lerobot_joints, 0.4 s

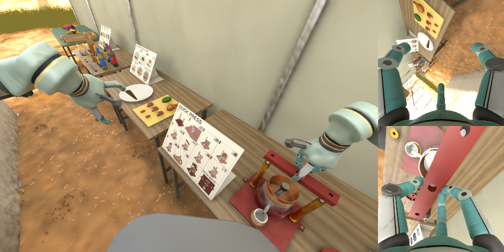R joints 96 69 -101 119 -124 99 -116, 412 -359 264, 4 0 -100, 71 -70 3, 23, tips 0 -45 146, 5 5 146, -4 5 143. L joints 108 66 -91 130 -150 108 -135, 509 341 443, 64 18 -74, -71 -22 -67, 130, tips 0 74 147, 63 -36 147, -63 -36 147. Torso joints 497. Base. Head 6 44. Camera 108 7 737, 72 7 -70, 10 -100 0
{"right_j1.pos": 95.9, "right_j2.pos": 69.3, "right_j3.pos": -101.3, "right_j4.pos": 119.2, "right_j5.pos": -123.6, "right_j6.pos": 99.3, "right_j7.pos": -116.0, "right_grip.pos": 16, "right_thumb_x.pos": 0.0, "right_thumb_y.pos": -44.7, "right_thumb_z.pos": 146.1, "right_index_x.pos": 5.3, "right_index_y.pos": 4.6, "right_index_z.pos": 146.5, "right_middle_x.pos": -4.4, "right_middle_y.pos": 5.2, "right_middle_z.pos": 143.4, "left_j1.pos": 108.0, "left_j2.pos": 65.8, "left_j3.pos": -90.6, "left_j4.pos": 129.8, "left_j5.pos": -150.1, "left_j6.pos": 108.0, "left_j7.pos": -135.3, "left_grip.pos": 92, "left_thumb_x.pos": 0.0, "left_thumb_y.pos": 73.6, "left_thumb_z.pos": 147.0, "left_index_x.pos": 63.0, "left_index_y.pos": -36.0, "left_index_z.pos": 147.0, "left_middle_x.pos": -63.2, "left_middle_y.pos": -36.3, "left_middle_z.pos": 147.0, "t1.pos": 497.3, "forward.pos": 0.0, "left.pos": 0.0, "turn_left.pos": 0.0, "pan.pos": 5.7, "tilt.pos": 43.8}

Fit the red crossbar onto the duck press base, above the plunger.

{"right_j1.pos": 92.1, "right_j2.pos": 68.9, "right_j3.pos": -101.8, "right_j4.pos": 118.6, "right_j5.pos": -124.6, "right_j6.pos": 95.4, "right_j7.pos": -114.1, "right_grip.pos": 19, "right_thumb_x.pos": 0.0, "right_thumb_y.pos": -13.7, "right_thumb_z.pos": 136.3, "right_index_x.pos": -20.4, "right_index_y.pos": -19.6, "right_index_z.pos": 120.5, "right_middle_x.pos": 20.5, "right_middle_y.pos": -11.4, "right_middle_z.pos": 120.1, "left_j1.pos": 108.0, "left_j2.pos": 65.9, "left_j3.pos": -90.6, "left_j4.pos": 129.9, "left_j5.pos": -150.1, "left_j6.pos": 107.9, "left_j7.pos": -135.4, "left_grip.pos": 92, "left_thumb_x.pos": 0.0, "left_thumb_y.pos": 74.2, "left_thumb_z.pos": 147.1, "left_index_x.pos": 63.3, "left_index_y.pos": -36.2, "left_index_z.pos": 146.9, "left_middle_x.pos": -63.5, "left_middle_y.pos": -36.6, "left_middle_z.pos": 146.9, "t1.pos": 497.4, "forward.pos": 0.0, "left.pos": -0.1, "turn_left.pos": 0.0, "pan.pos": 5.6, "tilt.pos": 43.8}
